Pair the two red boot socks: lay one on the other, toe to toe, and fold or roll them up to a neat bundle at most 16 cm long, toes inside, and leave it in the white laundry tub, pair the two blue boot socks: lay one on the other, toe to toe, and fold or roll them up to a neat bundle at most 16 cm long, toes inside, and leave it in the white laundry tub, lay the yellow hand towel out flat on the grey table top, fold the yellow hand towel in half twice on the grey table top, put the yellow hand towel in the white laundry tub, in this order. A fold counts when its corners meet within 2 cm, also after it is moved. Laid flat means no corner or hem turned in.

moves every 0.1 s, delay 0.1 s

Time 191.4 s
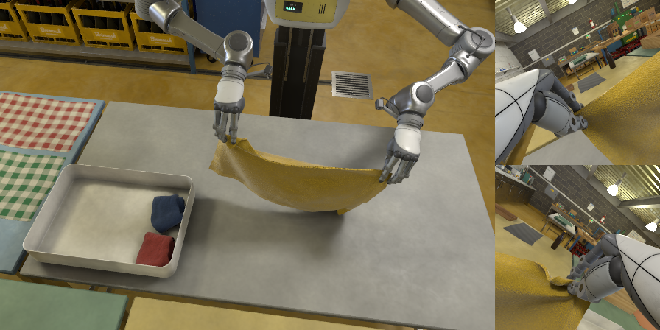C552 R492680411492589455483454413000t517541635i526556636m502555637r488551631e432639517 L597700397478588459513545588000t517459635i525446636m503449636r489451631e678671502

R500524473494498501500t505536482e514523488 L512472469491494491500t505462481e483493484
R500517481495498501500t505535482 L509479478494495493500t505462481
R499507491t504535482 L505487490496497496500t505462481
R499502499t504535482 L503495499t505462481
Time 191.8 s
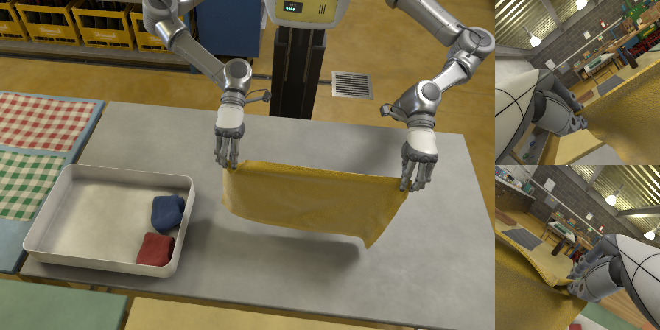C552 R492690400492586449487448415000t517542634i526556636m502555637r488551631e437649513 L603690384492585448513552584000t517459635i525446636m503449636r489451631e672667496

Rt504535483 Lt505462481
Rt504535483 Lt505462481
Rt504535483 Lt505462481
Rt504535483 Lt505462481
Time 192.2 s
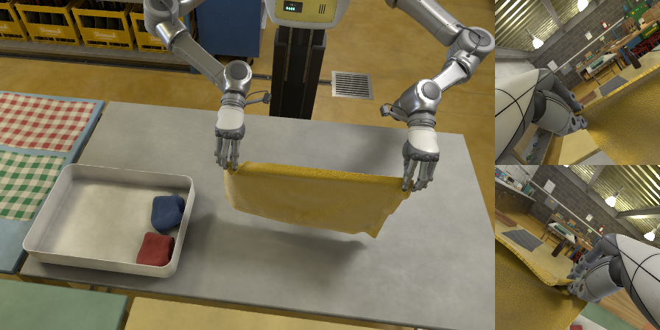C552 R493690400492585448487448416000t517542634i526556636m502555637r488551631e438650512 L603689383492585447513553584000t517459635i525446636m503449636r489451631e672667496

Rt504535483 Lt505462481
Rt504535483 Lt505462481
Rt504535483 Lt505462481
Rt504535483 Lt505462481
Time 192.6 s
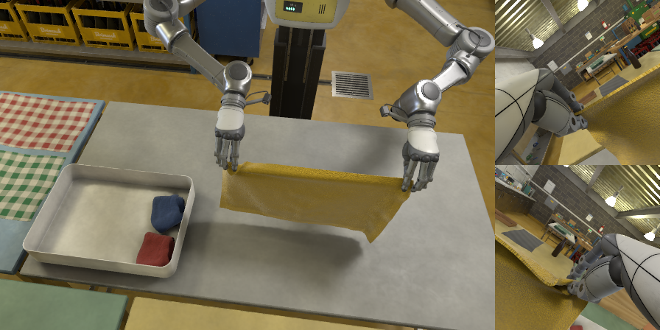C552 R492690400492585448487448416000t517542634i526556636m502555637r488551631e438650512 L603689383492585447513553584000t517459635i525446636m503449636r489451631e672667496

Rt504535483 Lt505462481
Rt504535483 Lt505462481
Rt504535483 Lt505462481
R498498501t504535483 Lt505462481
